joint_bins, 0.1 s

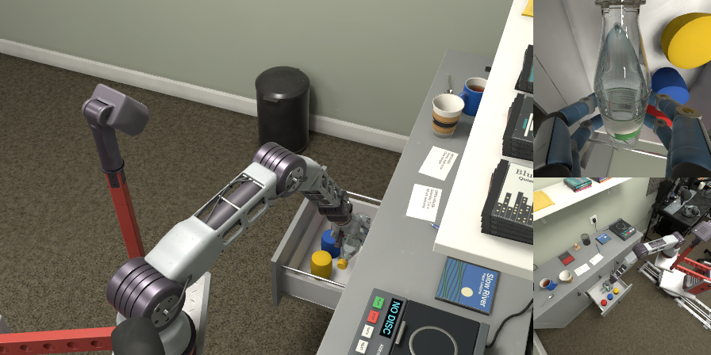R joints -49 76 72 -29 8 -83, 824 563 153, 32 27 -91, -90 37 -21, 53, tips 18 -33 146, 18 36 146, -18 36 146, -18 -33 146. Torso joints 278. Camera 629 -791 1724, -4 72 -69, 100 3 -3

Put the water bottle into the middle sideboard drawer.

130 136 119 137 128 117 77 128 128 128 128 128 128 128 128 128 128 128 128 128
